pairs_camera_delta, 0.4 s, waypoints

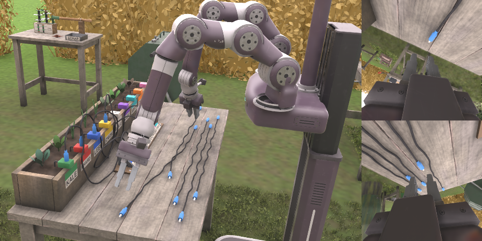R 58 -29 1675, 13 65 75, -87 -29 40, 23. L -170 190 1101, -32 94 -11, 95 32 2, 23. Base. Camera 716, 5 -92 -39

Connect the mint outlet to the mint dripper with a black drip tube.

R: position x=+13 y=+27 z=+38 rotation rx=+12.7 ry=-10.4 rz=-13.2 | L: position x=+3 y=+47 z=+21 rotation rx=-14.8 ry=+14.3 rz=-6.7 | base forward=+0 left=+0 turn_left=+0.0
